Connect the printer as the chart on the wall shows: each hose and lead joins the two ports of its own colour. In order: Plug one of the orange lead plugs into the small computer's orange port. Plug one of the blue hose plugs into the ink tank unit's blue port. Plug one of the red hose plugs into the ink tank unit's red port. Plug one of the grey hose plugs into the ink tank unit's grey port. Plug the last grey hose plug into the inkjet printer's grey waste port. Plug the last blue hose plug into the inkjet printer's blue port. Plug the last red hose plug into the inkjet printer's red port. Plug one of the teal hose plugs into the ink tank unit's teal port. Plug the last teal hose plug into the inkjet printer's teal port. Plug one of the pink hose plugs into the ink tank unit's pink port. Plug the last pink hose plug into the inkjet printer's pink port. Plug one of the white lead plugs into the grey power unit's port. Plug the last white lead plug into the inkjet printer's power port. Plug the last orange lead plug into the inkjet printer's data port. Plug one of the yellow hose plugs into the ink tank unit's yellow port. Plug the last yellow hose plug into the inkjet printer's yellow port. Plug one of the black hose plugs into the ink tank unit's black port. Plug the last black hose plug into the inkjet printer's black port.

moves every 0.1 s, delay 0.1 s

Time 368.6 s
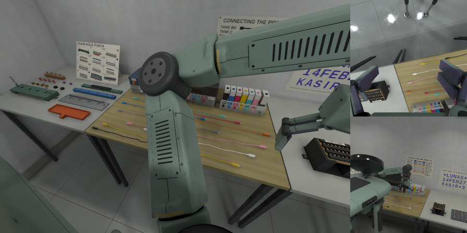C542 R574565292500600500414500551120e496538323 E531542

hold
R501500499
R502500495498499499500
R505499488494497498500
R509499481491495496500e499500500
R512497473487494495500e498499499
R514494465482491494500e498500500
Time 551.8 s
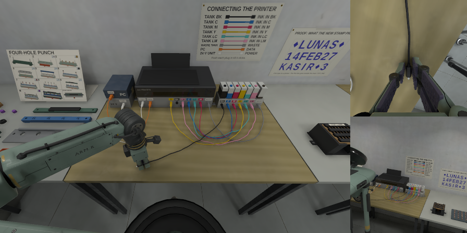C545 R468639320500600500538500407015e414557251 E500545

hold
hold
hold
hold
hold
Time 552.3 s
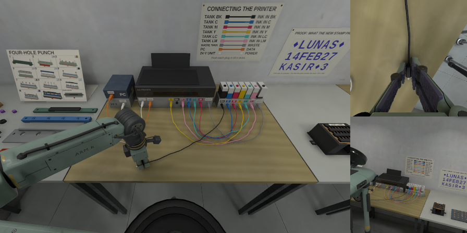C545 R468639320500600500538500407011e414557251 E500545

hold
R500486501500502500500
R502471505500506500500
R508462517500517500500
R515462530500528500500e506488532
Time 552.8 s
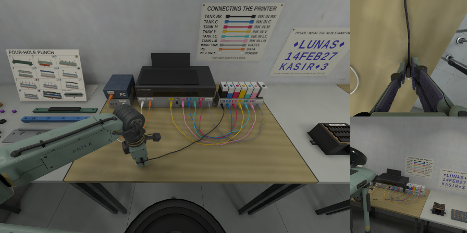C545 R468633321500600500534500406011e414555250 E500545

R520474540499534500500e507495547
R522488544500536500500e509504554
R522496544500536500500e509510551
R520498542501536500500e512510547
R519499539501536500500e514509542
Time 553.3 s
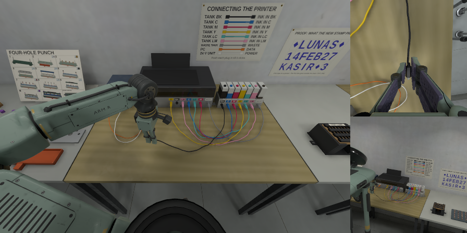C545 R478621341500600499474499403011e419554274 E500545

R519498538501536500500e516510540
R519498539501535500500e518511539
R520498541501536500500e521509539
R521498542501537500500e524507538
R522498544501537500500e527508538
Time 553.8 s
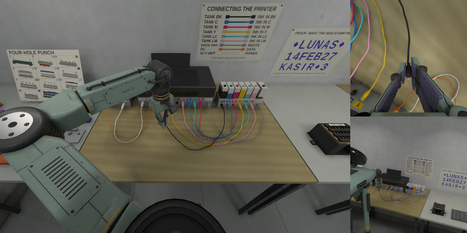C545 R489620363500600499419500441011e428560296 E500545

R523499548501534500500e532508539
R525501553501532500500e538509541
R522510551501521500500e538510536
R517518546501511500500e535513530
R510521533e524513519
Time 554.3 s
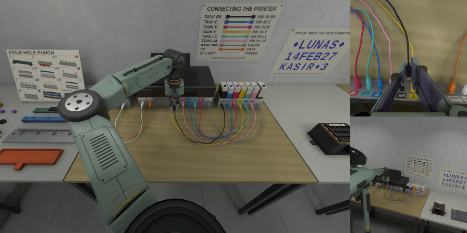C545 R500620386500600499400500494011e446564318 E500545

R504520519502501500500
R500511507
R499504502
hold
hold
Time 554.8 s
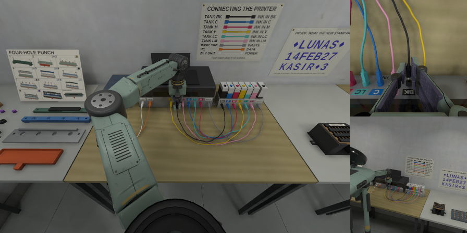C545 R504629399500600500400500500011e454569324 E500545

R499499501500499500500
R499499503500498500500
R500500505500498500500
R500500506
R500500506
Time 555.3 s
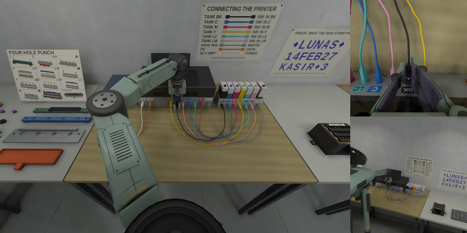C545 R504629400500600500400500498011e454569324 E500545

R500500507
R500500509
R499500510
R499500509
hold
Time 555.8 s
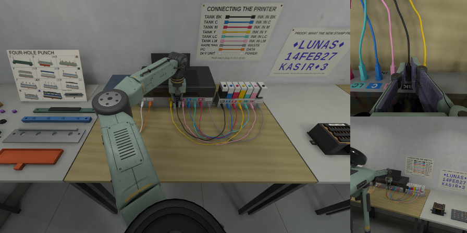C545 R504629403500600498400500498011e457570326 E500545

R499500502
R499500499
hold
hold
hold
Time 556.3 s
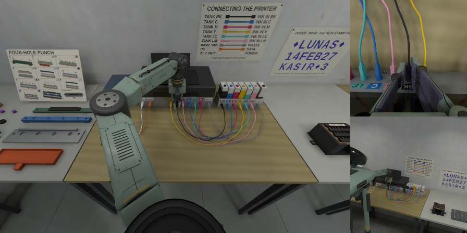C545 R504629402500600500400500498011e456570325 E500545

R500500501500500500511
hold
hold
R500500500
hold
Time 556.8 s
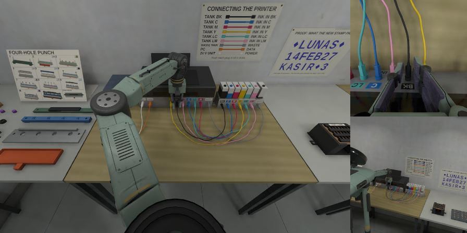C545 R504629402500600500400500498022e456570325 E500545

hold
R500489500
R499477497500500500540e500487499
R496467484500500500540e489479490
R492462469500499500540e477477481
R483467455500498500540e464481470
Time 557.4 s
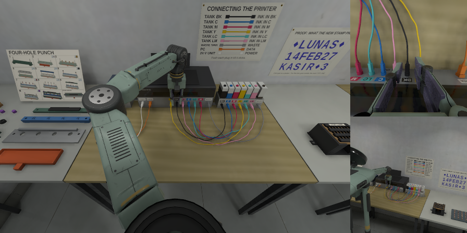C545 R502618398500600500400500498031e454565323 E500545

R474478447499497500540e457486461
R468487443499495500540e456491456
R467490441499494500540e458493451
R466492440498494500540e461494447
R466492440498493499540e465495444
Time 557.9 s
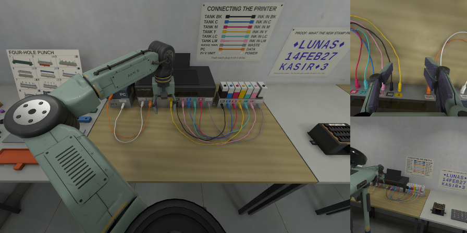C545 R487608368500600501401500490075e432557302 E500545

R467492442499493499536e470497442
R466492441499493500500e474500439
R466492440498494500500e479501436
R467492442498495500500e484503436
R471493450498496500500e489505443
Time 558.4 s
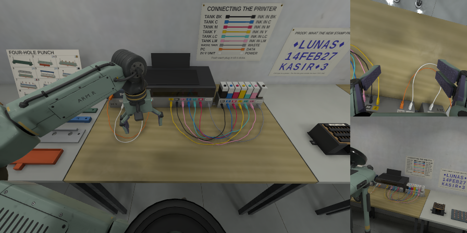C545 R469603337500600501403500478115e417556268 E500545

R478495462499497500500e495505456
R488498478e498503474
R496500492
hold
hold
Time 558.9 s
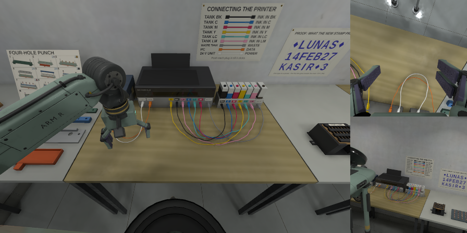C545 R462602323500600501403500474115e414558248 E500545

hold
hold
hold
hold
hold
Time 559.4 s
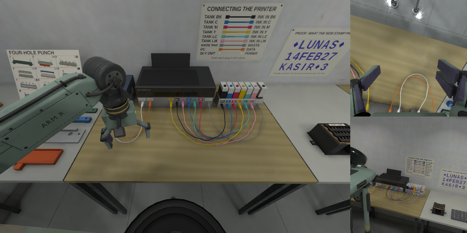C545 R462602323500600500403500474115e414558248 E500545

hold
hold
hold
hold
hold
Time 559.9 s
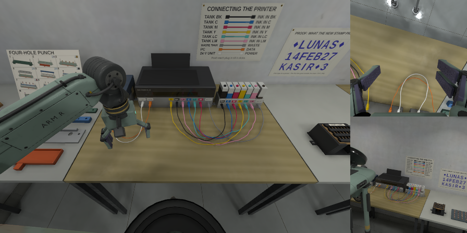C545 R462602323500600500403500474115e414558248 E500545

done
